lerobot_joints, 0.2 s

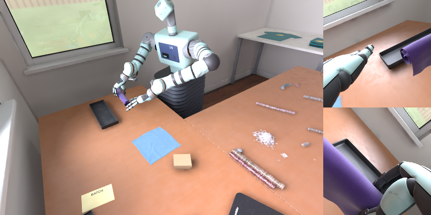R joints 55 11 -31 99 44 -132 104, 580 -50 108, 10 -3 -99, 96 -27 10, 31, tips 13 4 104, 18 48 106, 3 47 106. L joints 91 72 -95 108 63 -23 81, 573 154 109, -2 -44 -90, -97 22 -9, 23, tips 46 -87 62, 22 -120 81, 4 -126 89. Torso joints 181. Base. Camera 1094 892 714, -57 -59 -57, -70 72 -5
{"right_j1.pos": 55.3, "right_j2.pos": 11.0, "right_j3.pos": -30.9, "right_j4.pos": 98.9, "right_j5.pos": 43.6, "right_j6.pos": -131.6, "right_j7.pos": 103.6, "right_grip.pos": 38, "right_thumb_x.pos": 12.5, "right_thumb_y.pos": 4.3, "right_thumb_z.pos": 104.2, "right_index_x.pos": 17.6, "right_index_y.pos": 47.9, "right_index_z.pos": 105.8, "right_middle_x.pos": 3.2, "right_middle_y.pos": 47.3, "right_middle_z.pos": 106.1, "left_j1.pos": 90.9, "left_j2.pos": 72.2, "left_j3.pos": -95.3, "left_j4.pos": 107.5, "left_j5.pos": 63.2, "left_j6.pos": -23.0, "left_j7.pos": 81.2, "left_grip.pos": 29, "left_thumb_x.pos": 46.5, "left_thumb_y.pos": -87.4, "left_thumb_z.pos": 62.1, "left_index_x.pos": 22.4, "left_index_y.pos": -120.3, "left_index_z.pos": 81.4, "left_middle_x.pos": 4.0, "left_middle_y.pos": -126.4, "left_middle_z.pos": 88.9, "t1.pos": 181.1, "forward.pos": 0.0, "left.pos": 0.0, "turn_left.pos": 0.0}

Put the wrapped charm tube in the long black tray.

{"right_j1.pos": 56.0, "right_j2.pos": 11.3, "right_j3.pos": -31.4, "right_j4.pos": 97.3, "right_j5.pos": 43.5, "right_j6.pos": -130.1, "right_j7.pos": 103.2, "right_grip.pos": 20, "right_thumb_x.pos": 13.6, "right_thumb_y.pos": 19.6, "right_thumb_z.pos": 103.4, "right_index_x.pos": 16.6, "right_index_y.pos": 37.9, "right_index_z.pos": 102.2, "right_middle_x.pos": 4.0, "right_middle_y.pos": 41.7, "right_middle_z.pos": 102.8, "left_j1.pos": 91.2, "left_j2.pos": 71.3, "left_j3.pos": -96.3, "left_j4.pos": 105.9, "left_j5.pos": 64.6, "left_j6.pos": -21.8, "left_j7.pos": 79.5, "left_grip.pos": 29, "left_thumb_x.pos": 46.5, "left_thumb_y.pos": -86.8, "left_thumb_z.pos": 62.8, "left_index_x.pos": 22.8, "left_index_y.pos": -120.0, "left_index_z.pos": 81.6, "left_middle_x.pos": 4.0, "left_middle_y.pos": -127.3, "left_middle_z.pos": 87.0, "t1.pos": 181.3, "forward.pos": -1.6, "left.pos": -0.3, "turn_left.pos": 0.0}
